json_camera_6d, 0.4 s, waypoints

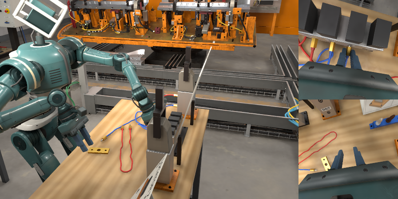R -233 172 1015, 45 86 26, -30 41 -86, 32. L 53 151 1283, 45 85 26, -30 42 -86, 15. Base. Camera 739, -2 -90 -43
{"right": {"position": [-0.233, 0.172, 1.015], "rotation": [0.843, -0.306, -0.443, -0.302, 0.413, -0.859], "gripper": 0.032}, "left": {"position": [0.053, 0.151, 1.283], "rotation": [0.840, -0.311, -0.444, -0.298, 0.419, -0.858], "gripper": 0.015}, "base": [0.000, 0.000, 0.000]}

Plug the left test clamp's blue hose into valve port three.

{"right": {"position": [-0.233, 0.172, 1.015], "rotation": [0.843, -0.304, -0.443, -0.302, 0.413, -0.859], "gripper": 0.032}, "left": {"position": [0.062, 0.152, 1.281], "rotation": [0.836, -0.316, -0.449, -0.302, 0.419, -0.857], "gripper": 0.000}, "base": [0.000, 0.000, 0.000]}
